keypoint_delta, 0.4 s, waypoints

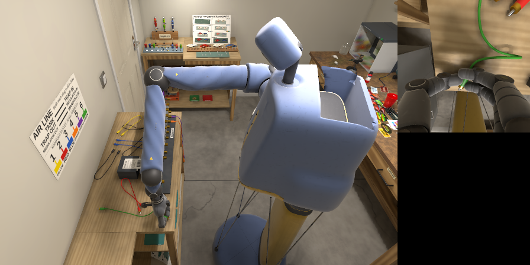R -177 1213 642, 10 100 0, -1 0 100, 0, tips 0 -13 159, 15 -1 156, -15 12 162. Base. Camera 2076, 0 69 73, 100 0 0

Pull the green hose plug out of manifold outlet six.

R501507499500500496500500505t500519486i500494495m500481491 B500500500
